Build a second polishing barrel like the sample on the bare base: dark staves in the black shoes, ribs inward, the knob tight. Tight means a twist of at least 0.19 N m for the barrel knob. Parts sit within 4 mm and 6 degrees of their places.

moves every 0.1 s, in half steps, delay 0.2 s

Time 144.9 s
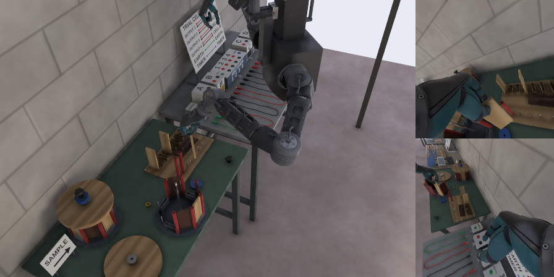C545 R494734684545588483413539471013t515527625i515566626m506543574r490540566e538733760 L465784541497600499598503518004t516460622i522441624m503442623r490460566e556752483

L488474417498430500500
L483476410498432500500
L481480408498436500500
L483498422498450498500
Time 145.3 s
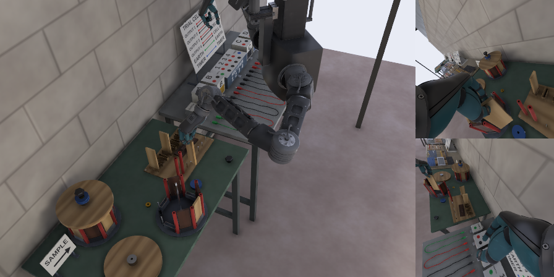C545 R494734684545588483413539471013t515527625i515566626m506543574r490540566e538733760 L464779525497600497577504563004t516460622i522441624m503442623r490460566e553749484

L487518441498466498500
L493528469500482500500
L496524488
L498514498
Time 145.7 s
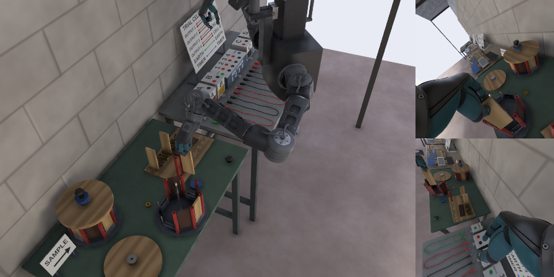C545 R494734684545588483413539471013t515527625i515566626m506543574r490540566e538733760 L460778509498600495550505587004t516460622i522441624m503442623r490460566e550750486

L498508502
hold
hold
hold
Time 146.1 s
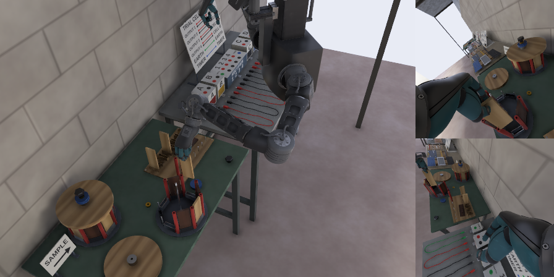C545 R494734684545588483413539471013t515527625i515566626m506543574r490540566e538733760 L460781507498600496547505588004t516460622i522441624m503442623r490460566e550751486

L502502502496508503500
L504506501495514505500
L504516501496512503500e515494494
L503524504498506502500e510500497
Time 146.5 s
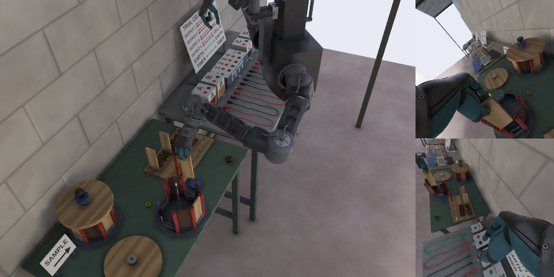C545 R494734684545588483413539471013t515527625i515566626m506543574r490540566e538733760 L460781508497600495549506587004t516460622i522441624m503442623r490460566e550751485

L499538508494502501500e502510500
L502556512490500501500
L501576520486500500500
L501588522484500500500
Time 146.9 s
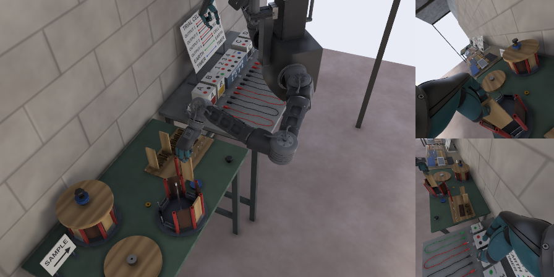C545 R494734684545588483413539471013t515527625i515566626m506543574r490540566e538733760 L460786508495600492553509584004t516460622i522441624m503442623r490460566e553751485

L501586522484502500500
L503576518486502502500
L502556514490500501500
L501538508494500501500e489510508
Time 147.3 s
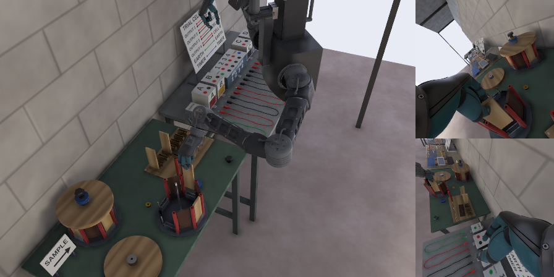C545 R494734684545588483413539471013t515527625i515566626m506543574r490540566e538733760 L461803512495598481554518582004t516460622i522441624m503442623r490460566e550758487

L501520504
L500512500
L500510500
L500512500
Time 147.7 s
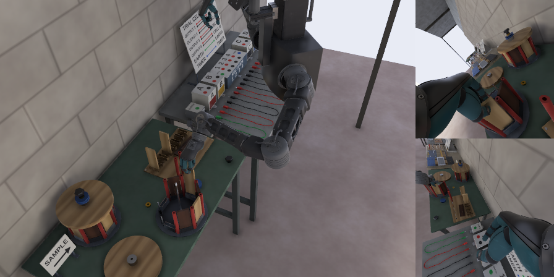C545 R494734684545588483413539471013t515527625i515566626m506543574r490540566e538733760 L461811514494597476554523581004t516460622i522441624m503442623r490460566e548761488

L500510500
L498508500
L496504503
L494502503
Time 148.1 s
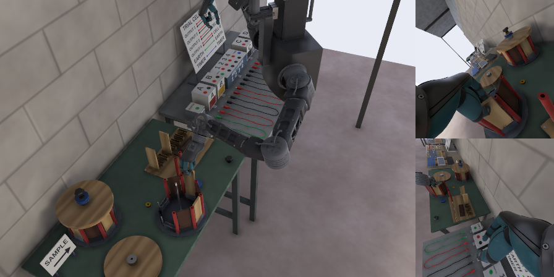C545 R494734684545588483413539471013t515527625i515566626m506543574r490540566e538733760 L461814514494597477554523581004t516460622i522441624m503442623r490460566e548762488

L498500498502498502500
L503500492507498505500
L505504481513500506500
L504508475519500503500
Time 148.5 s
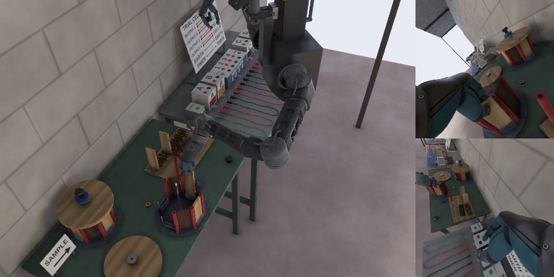C545 R494734684545588483413539471013t515527625i515566626m506543574r490540566e538733760 L460814514494597477554523581004t516460622i522441624m503442623r490460566e547762489

L500514470520500497500
L494520473519500493500
L495524482513500494500
L499522492
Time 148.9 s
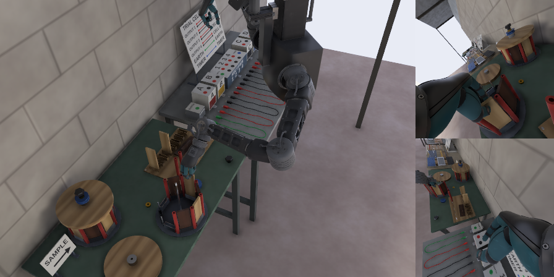C545 R494734684545588483413539471013t515527625i515566626m506543574r490540566e538733760 L461816510492599488553514584004t516460622i522441624m503442623r490460566e553762486

L500514500
L500506500
hold
hold
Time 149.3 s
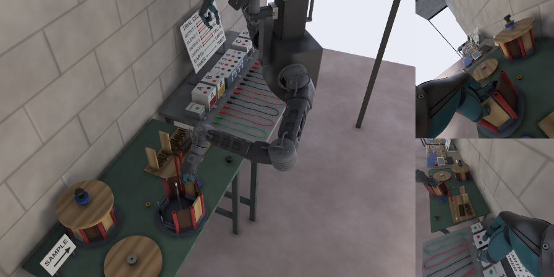C545 R494734684545588483413539471013t515527625i515566626m506543574r490540566e538733760 L460820508495600494553508584004t516460622i522441624m503442623r490460566e554762486

Lt501492497i500504498m500503498
L500496500t500497499i500501499m500501499
L500476500t500501500i500499500m500499500
L500454500t500503500i500497500m500497500
L500440500e501474494
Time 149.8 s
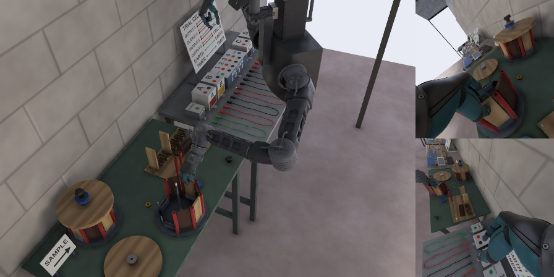C545 R494734684545588483413539471013t515527625i515566626m506543574r490540566e538733760 L460820508495600494553508584006t516461622i522440624m503441623r490460566e554762486

L500442500
L500462500t499505501i500500501m501499501
L500486500t499506502i501499501m502498502
Lt499506502i501499501m502497502
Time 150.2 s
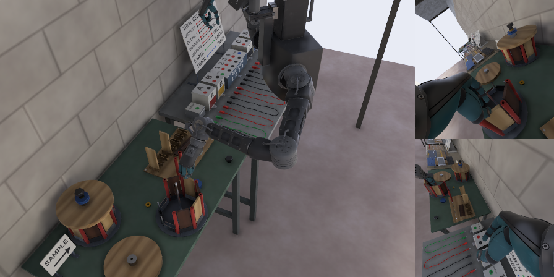C545 R494734684545588483413539471013t515527625i515566626m506543574r490540566e538733760 L460810508495600494553508584011t516463622i522437624m503438623r490460566e555758485

Lt499504501i502498500m502498501
Lm501498501
Lt500502500i501499500
hold
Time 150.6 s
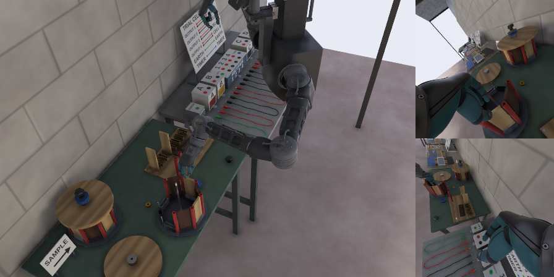C545 R494734684545588483413539471013t515527625i515566626m506543574r490540566e538733760 L460808508495600494553508584019t515470624i523436625m505436625r490460566e555758485

Li500499501
Lt500507501i499492502m500505497
Lt499520503i497478503m499518482
Lt500531501i495469500m500522464
Lt500532498i495469497m501514458
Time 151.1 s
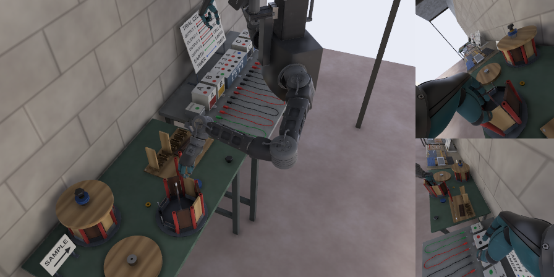C545 R494734684545588483413539471013t515527625i515566626m506543574r490540566e538733760 L460808508495600494553508584024t515473624i524433626m506436625r490460566e555758485

Lt501522496i494481496m501503473
Lm500501488
Lm500500495
Lm500500496
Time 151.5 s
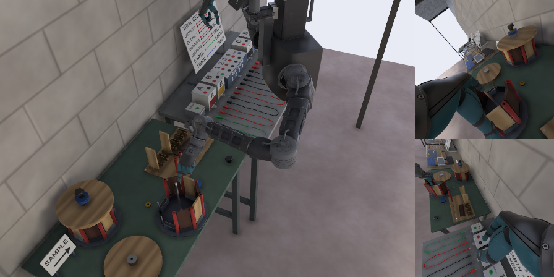C545 R494734684545588483413539471013t515527625i515566626m506543574r490540566e538733760 L460808508495600494553508584066t515508624i518397625m506457580r490460566e555758485

hold
hold
hold
L506488513500504500500t500489502i500512502
L513478531500510500500t500484502i500518502
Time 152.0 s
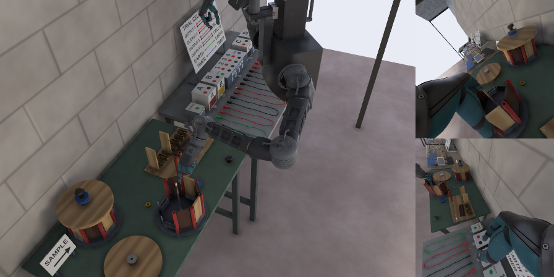C545 R494734684545588483413539471013t515527625i515566626m506543574r490540566e538733760 L460808508495600494553508584072t515512623i515394624m506457575r490460566e555758485

L525488559500522498500t500486501
L532512582500532498500t500491500i500511500
L537532600502544498500t500492499i500511499
L536540606502554498500t500490500i500511500
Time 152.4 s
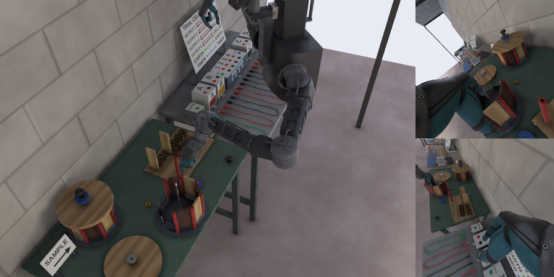C545 R494734684545588483413539471013t515527625i515566626m506543574r490540566e538733760 L464806516495600494562508578047t516497625i515412626m506457575r490460566e555757484

L528542611502562498500t500490500i500512500e502510502
L519544615502566498500t500489500i500512500e491512505
L507542614502566498500t500491500i500511500e479518511
L500544611502566498500t500491500i500505500e472522516
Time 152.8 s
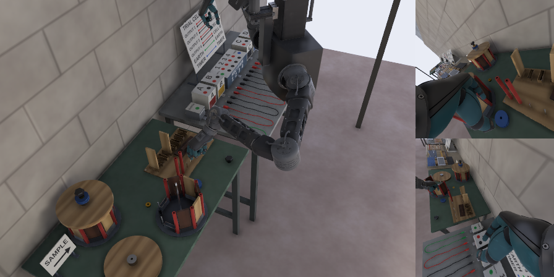C545 R494734684545588483413539471013t515527625i515566626m506543574r490540566e538733760 L470814538495600496587506549029t515486625i515426626m506457575r490460566e557760485

L492542610502568498500t500493500e463522522
L484544611502568498500t500496499i500506499m500500499r500500499e451520527
L474542611502566498500t499496500i499502500r499500500
L465542610500564498500t500497499i500503499
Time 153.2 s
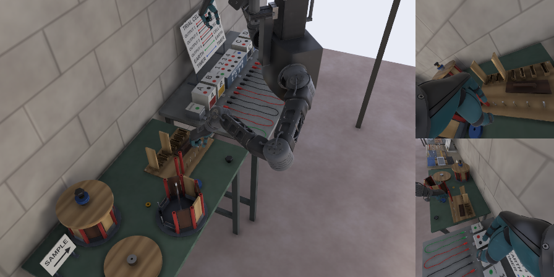C545 R494734684545588483413539471013t515527625i515566626m506543574r490540566e538733760 L470823561496600499600504503015t516475625i516433626m506457575r490460566e551764488

L457544607500558498500t500492498i501506498m500500498r500500498
L450544604500552498500t500499500i500501500m500500501r501500500e420514562
L452546588500540498500t500496499i500504499m500500499r500500499e430514563
L459548569500528500500t501494499i501506499m500500497r500500497e448516556
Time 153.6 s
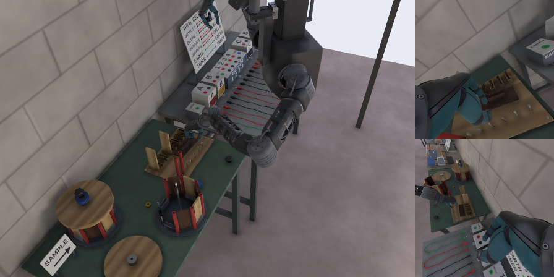C545 R494734684545588483413539471013t515527625i515566626m506543574r490540566e538733760 L462832583498600500592502461006t515469623i516439624m506457573r490460565e537768497

L477546540502514500500t500501501i499497501m500500501r500500501e471518539
L490538518502506500500
L496522503m500500502
Lm500499501
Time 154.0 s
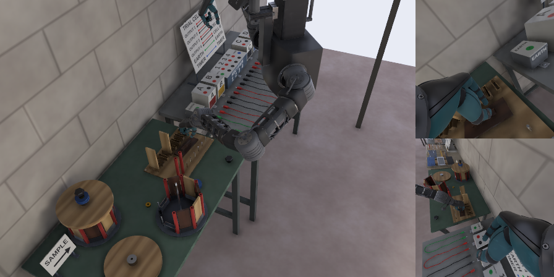C545 R494734684545588483413539471013t515527625i515566626m506543574r490540566e538733760 L456841596499600500584501445004t516468624i516440625m506457573r490460564e526771508

L500500500t500501500i500499500
hold
hold
hold
L500512500
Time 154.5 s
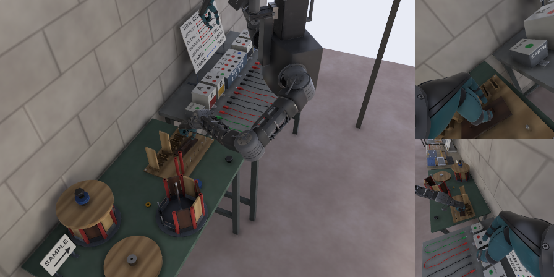C545 R494734684545588483413539471013t515527625i515566626m506543574r490540566e538733760 L456843596499600500584501445010t515471624i515436625m506456574r490460566e526773509

L500526500
L500534500
L500532502
L500526500
L500518500
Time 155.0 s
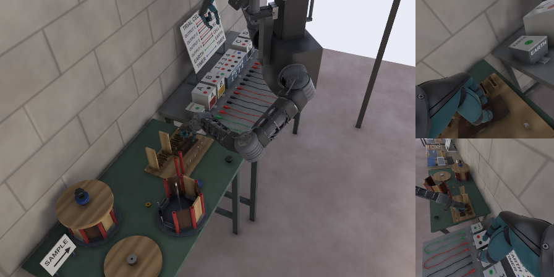C545 R494734684545588483413539471013t515527625i515566626m506543574r490540566e538733760 L456846596499600500584501445010t515471624i515436625m506456574r490460566e526775510

hold
hold
hold
L502504498t499494500i500505500
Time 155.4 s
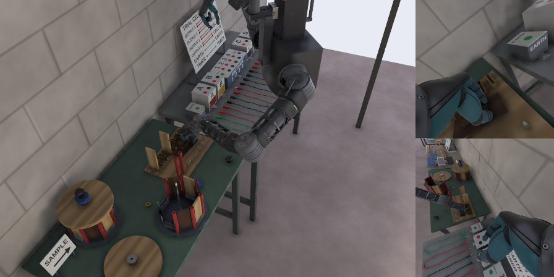C545 R494734684545588483413539471013t515527625i515566626m506543574r490540566e538733760 L455850596499600501584501445011t516472624i515436625m506456574r490460566e526776511

L502500498
Li501505500
Lt500494500i501506500
Lt500495500i500501500
Lt500497500
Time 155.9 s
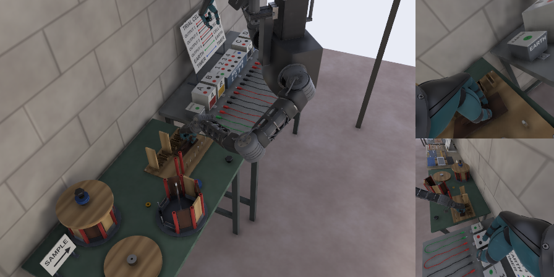C545 R494734684545588483413539471013t515527625i515566626m506543574r490540566e538733760 L456850596499600500584501445004t515467625i516440626m506456574r490460566e526776511

L500502500t501495498i501506498m500500499
Lt501492497i502511497m500500497r500500498
Lt501489496i502514495r500500497
Lm500500497
L500496500498500502500i502511496m500500497r500500497
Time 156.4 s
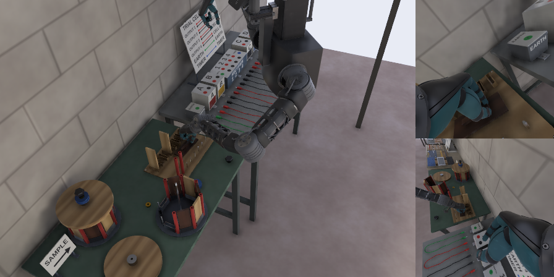C545 R494734684545588483413539471013t515527625i515566626m506543574r490540566e538733760 L455850596499600500584501445001t515465625i516442626m506456573r490460566e526776511

L500476498491500505500t501491497i502509497m500500497r500500497
L498450498481500511500t500492498i501508498m500500497
L493432493476500516500t500493498i500507498m500500497r500500497e484466498
L490428489472500518500m500500497r500499498e482462499
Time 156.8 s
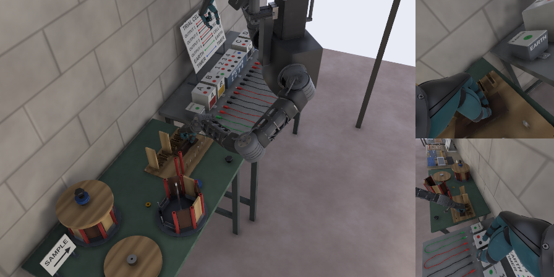C545 R494734684545588483413539471013t515527625i515566626m506543574r490540566e538733760 L456850595498600499584501445000t515465624i516443625m506456570r490460562e526776511

L489428483470500518500t501494498i501506498e480460501
L490430485468500519500r500499500
L493430491472500516500i501505498
L498426498479500511500m500500501
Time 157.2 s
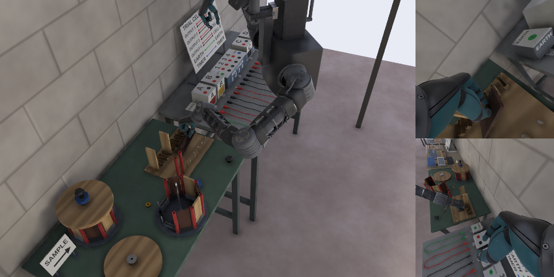C545 R494734684545588483413539471013t515527625i515566626m506543574r490540566e538733760 L453834592486597480584501445001t514465625i516442626m506456566r490459559e523769510

L502414498491498505500i501505499r500500501
L503404490498492500500e493454493
L502396475502486498500e500446484
L503396463504482497500t500495499m500500501e509450477
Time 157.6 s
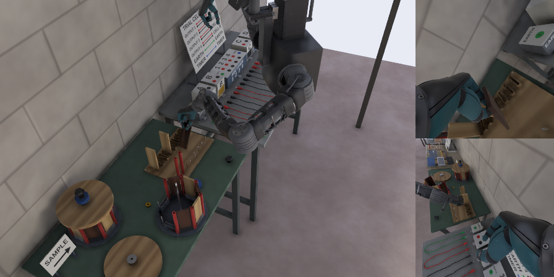C545 R494734684545588483413539471013t515527625i515566626m506543574r490540566e538733760 L452821591478592466584500445001t515465624i516442625m506456566r490459559e519762511

L506404443506474497500e520456469
L509416426506466497500e529462461
L509430412508456497500e531470465
Re496502501 L509442406512450496500e533476463
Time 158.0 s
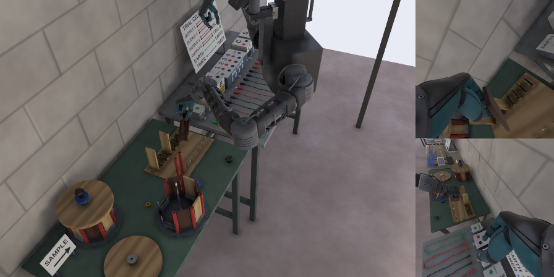C545 R494734684545588483413539471013t515527625i515566626m506543574r490540566e538733760 L453800585482592466589501454001t515465624i516442626m506456567r490459560e521752506

L505452406514446496500
L501460407514444498500
L497466411512444500500
L496472414512444500500
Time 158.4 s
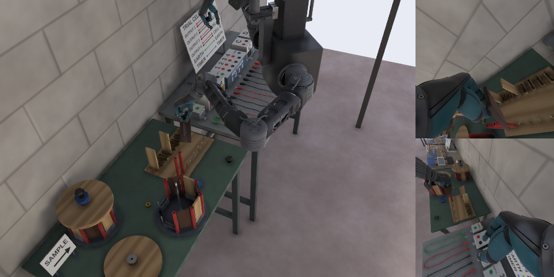C545 R494734684545588483413539471013t515527625i515566626m506543574r490540566e538733760 L456786565496595470599501489001t515465625i516442626m506456568r490459560e529747498

L492474416512444502500
L488476419512444502500
L487480421511444504500e513490490
L487484423509444507500e507490495
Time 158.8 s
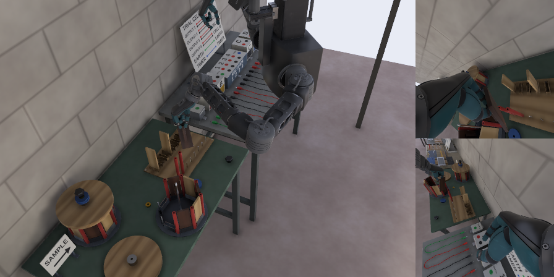C545 R494734684545588483413539471013t515527625i515566626m506543574r490540566e538733760 L455779548505598480596500528001t515465625i516442626m506456568r490459560e534746494

L485486421509444509500e507492495
L485488421509444509500
L481488422509444509500
L479492424507444509500
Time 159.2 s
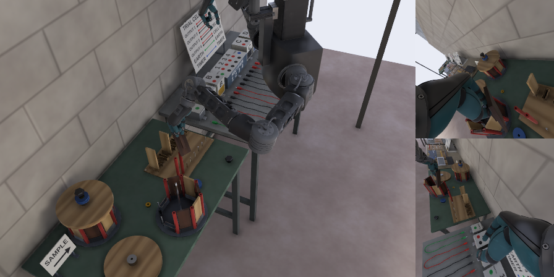C545 R494734684545588483413539471013t515527625i515566626m506543574r490540566e538734760 L453776532507599491577500564001t515465625i516442626m506456568r490459560e536745493

L477496423506444511500
L475498423504444514500
L470500421504444514500
L466504420504444514500
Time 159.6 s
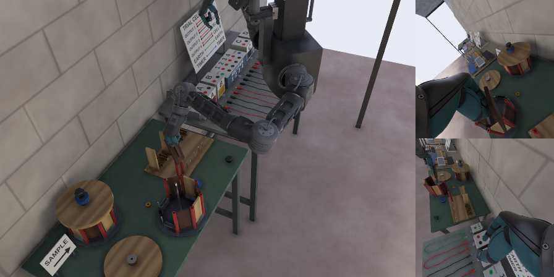C545 R494734684545588483413539471013t515527625i515566626m506543574r490540566e538734760 L449774516502600499546500589001t515465625i516442626m506456568r490459560e536745493

L458510417502444512500t502495498r500500501e471498522
L453518416500446512500e462500530
L450536418498450512500e460504534
L453558424497456510500
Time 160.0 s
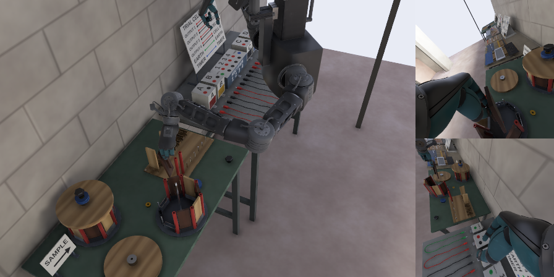C545 R494734684545588483413539471013t515527625i515566626m506543574r490540566e538734760 L442775500493600501508500600001t515465624i516442626m506456568r490459560e531746496

L463580441497468508500
L474596457497478507500
L486596476497488505500
L493582491499494504500
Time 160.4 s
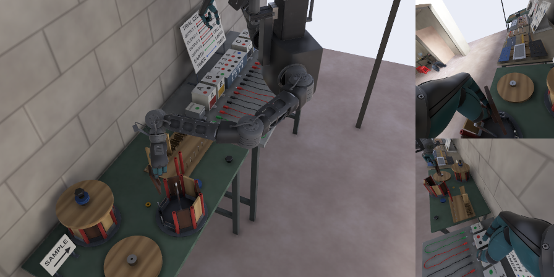C545 R494734684545588483413539471013t515527625i515566626m506543574r490540566e538734760 L432786484487599497477500597001t516465624i516442626m506456568r490459561e523748503

L496556499498498502500
L498534500
L498516500
L500506500
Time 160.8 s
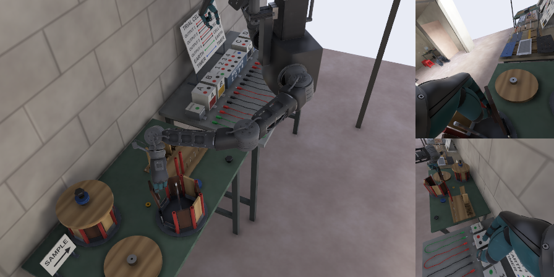C545 R494734684545588483413539471013t515527625i515566626m506543574r490540566e538734760 L430801481485599495471500596001t516465624i516442626m506456568r490459561e521755506

hold
hold
Lt500495499
hold
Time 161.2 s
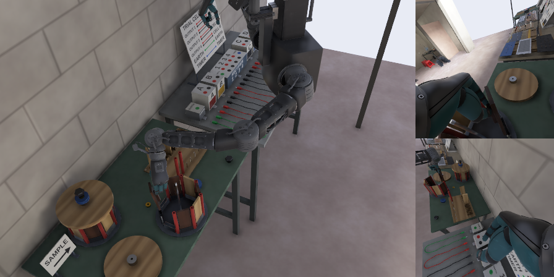C545 R494734684545588483413539471013t515527625i515566626m506543574r490540566e538734760 L430804481485599494471501596001t516465624i516442626m506456568r490459561e521756507

L500500500t500493499i501507498
L498504500494498499500t501492498i501508497m500500499r500500499
L496514499487496496500m500500498r500499498
L499538494496496499500t501492498i501508497e492508511
